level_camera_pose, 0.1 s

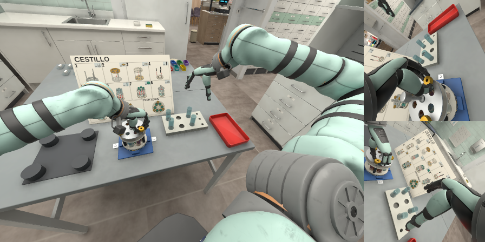R 82 254 402, 0 100 0, -74 0 68, 81, tips 13 -10 103, 20 89 104, 6 90 105. L -122 381 318, -1 100 -1, -62 -1 -78, 16, tips 12 -26 104, 20 -55 105, 5 -55 105. Base. Camera 495, 7 71 70, 100 -9 0
R520564351500600500426500568081t500500500i500500500m500500500 L469595329499600499438499422016t500500500i500500500m500500500 B500500500

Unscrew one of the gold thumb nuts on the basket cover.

R521564351m499500500 L470595329500600499478499403001t501493499i499505499m500501500
